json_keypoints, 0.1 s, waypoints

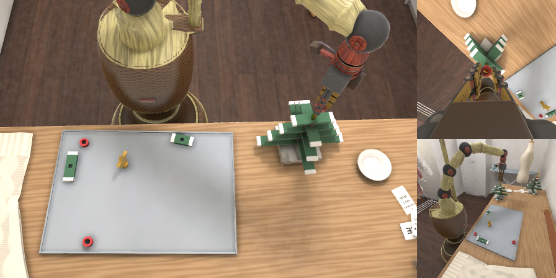R 469 527 261, 1 0 -100, 76 -65 0, 25. Base. Camera 954 174 1080, -43 5 -90, 3 100 4
{"arm": {"points": [467.6, 526.4, 381.5, 451.4, 541.1, 261.4, 485.7, 511.9, 261.6]}, "base": [0.0, 0.0, 0.000]}

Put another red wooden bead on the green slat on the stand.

{"arm": {"points": [467.8, 527.0, 379.8, 461.0, 533.9, 259.7, 476.4, 520.8, 259.8]}, "base": [0.1, -0.1, -0.001]}
